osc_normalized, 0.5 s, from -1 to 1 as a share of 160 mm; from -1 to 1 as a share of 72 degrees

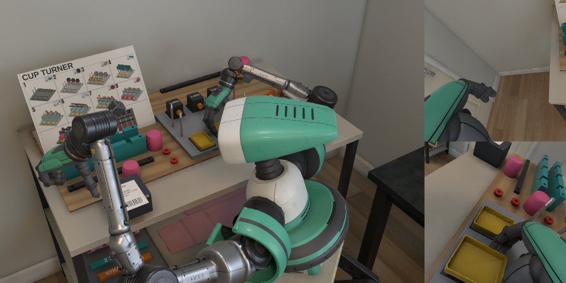R 403 -388 62, -21 9 -97, 59 80 -5, 53, tips 15 13 124, 24 80 126, 6 80 125, -10 42 56, -22 42 51. L 459 347 368, 0 0 -100, -100 0 0, 96, tips 15 12 123, 24 -105 124, 6 -106 125, -10 -40 66, -21 -39 59. Base. Camera -115 932 1064, 31 -73 -61, -92 -38 -1

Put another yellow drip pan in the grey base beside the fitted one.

[0.006, 0.012, -0.036, 0.017, 0.018, -0.007, 0.22, 0.000, 0.000, 0.000, 0.000, 0.000, 0.000, 0.000, 0.000, 0.000, 0.000, 0.000, 0.000, 0.000, 0.000, 0.000, 0.000, 0.000, 0.000, 0.000, 0.000, 0.000, -1.00, 0.000, 0.000, 0.000, 0.000, 0.000, 0.000, 0.000, 0.000, 0.000, 0.000, 0.000, 0.000, 0.000, 0.000, 0.000, 0.000, 0.000, 0.000]
